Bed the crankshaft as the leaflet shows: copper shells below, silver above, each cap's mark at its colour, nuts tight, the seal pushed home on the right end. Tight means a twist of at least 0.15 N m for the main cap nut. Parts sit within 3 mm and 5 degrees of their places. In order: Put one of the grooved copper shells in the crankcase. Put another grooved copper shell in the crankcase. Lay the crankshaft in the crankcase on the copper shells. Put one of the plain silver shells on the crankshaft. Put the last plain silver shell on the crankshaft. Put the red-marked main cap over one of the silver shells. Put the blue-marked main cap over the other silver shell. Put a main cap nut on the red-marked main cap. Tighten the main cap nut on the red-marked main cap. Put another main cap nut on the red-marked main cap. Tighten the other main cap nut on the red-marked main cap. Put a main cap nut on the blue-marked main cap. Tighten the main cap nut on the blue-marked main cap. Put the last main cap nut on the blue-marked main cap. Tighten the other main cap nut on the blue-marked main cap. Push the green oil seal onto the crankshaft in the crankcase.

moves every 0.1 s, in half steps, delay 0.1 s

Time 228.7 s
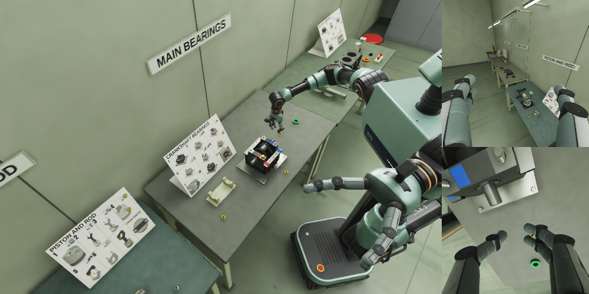C549 R567790526509600501442505581027t500478645i512522646m488522647e636701534 L544609298410517460460506592126t500575645i512426647m488426647e587677311

R541558572497440508500
R539554569497444510500
R536550563497448510500
R527540548499460506500
R519528534500470504500
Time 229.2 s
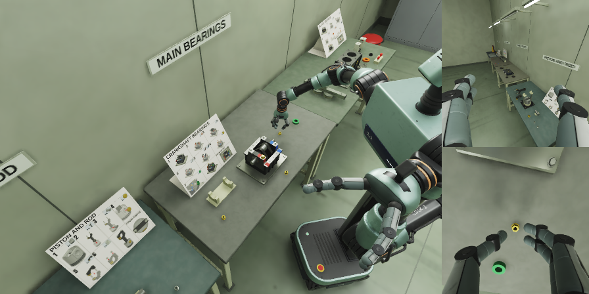C549 R577806546502600500409502541027t500478645i512522646m488522647e641702534 L544609298410517460460506592126t500575645i512426647m488426647e587677311

R512512517502482502500
hold
R502498498
hold
hold
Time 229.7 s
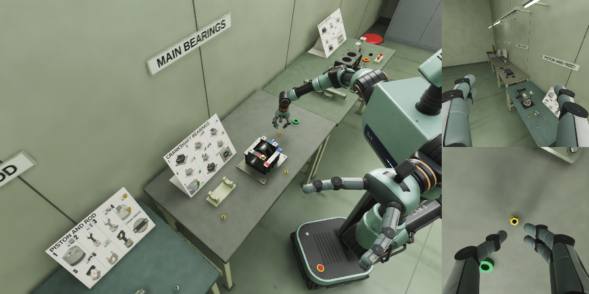C549 R580810551500600500404500527027t500478645i512522646m488522647e641705532 L544609298410517460460506592126t500575645i512426647m488426647e587677311

hold
hold
R502496498
hold
R502496498
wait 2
R503520494498494500500
R505544489498488502500
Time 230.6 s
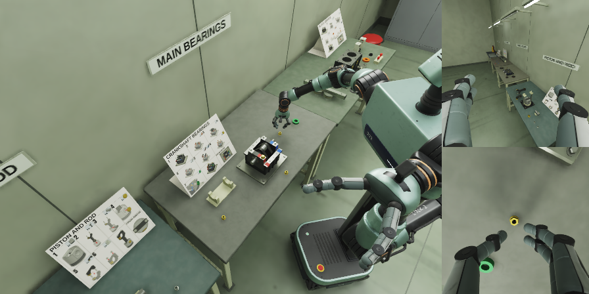C549 R579811550500600501404500527027t500478645i512522646m488522647e641705532 L544609298410517460460506592126t500575645i512426647m488426647e587677311

R505550489498490502500
R505544493500494500500
R504532496
R502520498
R502508498
